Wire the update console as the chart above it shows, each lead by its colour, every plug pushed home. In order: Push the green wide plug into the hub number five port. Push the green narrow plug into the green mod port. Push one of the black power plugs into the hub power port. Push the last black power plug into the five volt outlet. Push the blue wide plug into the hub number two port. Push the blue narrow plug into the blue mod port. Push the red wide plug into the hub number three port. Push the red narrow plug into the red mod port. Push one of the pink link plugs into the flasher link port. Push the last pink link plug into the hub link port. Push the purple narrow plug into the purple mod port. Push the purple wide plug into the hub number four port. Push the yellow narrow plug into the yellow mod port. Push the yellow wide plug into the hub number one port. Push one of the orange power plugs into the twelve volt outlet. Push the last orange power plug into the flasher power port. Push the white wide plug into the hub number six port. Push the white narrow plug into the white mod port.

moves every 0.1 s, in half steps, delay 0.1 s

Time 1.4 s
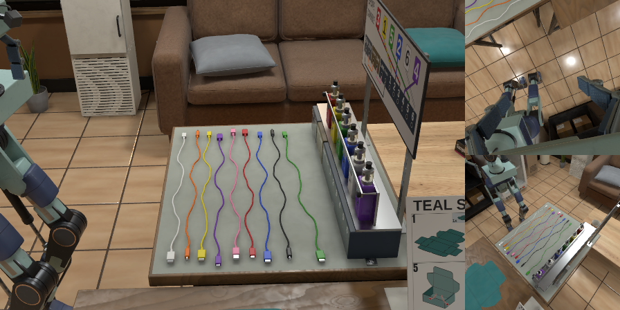C531 R377617514500600499483499402138e304532561

hold
B503498501
B511493505
B522487510
B532481514
B541475517
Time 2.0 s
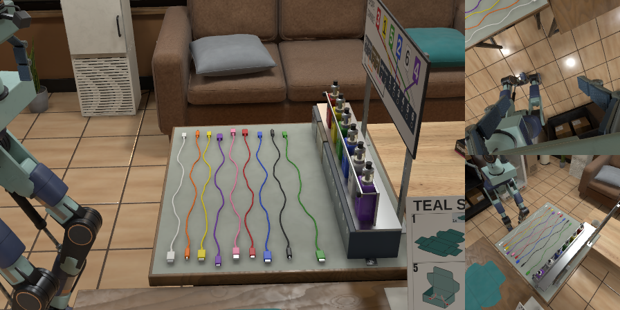C531 R386617510500600499485499401138e312532554

B548471520
B553468523
B554468524
B555467524
B553468523
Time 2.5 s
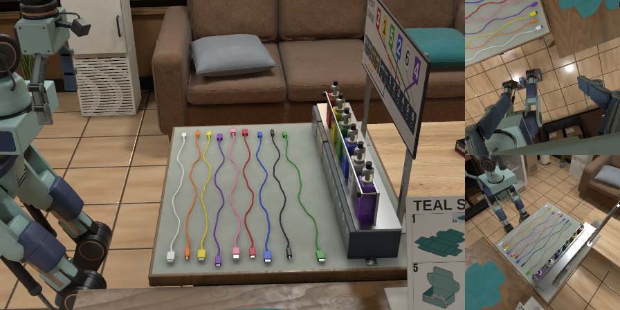C531 R418617495500600499494499400138e341532533

B547472520
B541476518
B532481514
B523486510
B512492505
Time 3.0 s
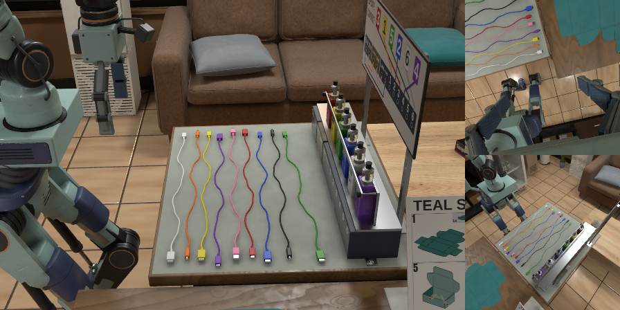C531 R443617486499600500500500400138e363532519

hold
hold
hold
hold
hold
R500504500
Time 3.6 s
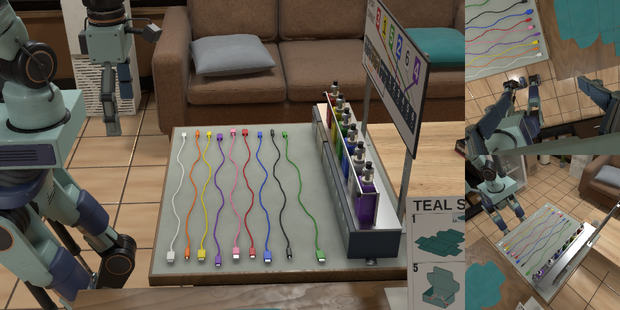C531 R444617486500600499500499400138e363532519

R500514500e500516500
R500530500e500532500
R500544500e500542500
R500554500e501544498
R500552500e501542498
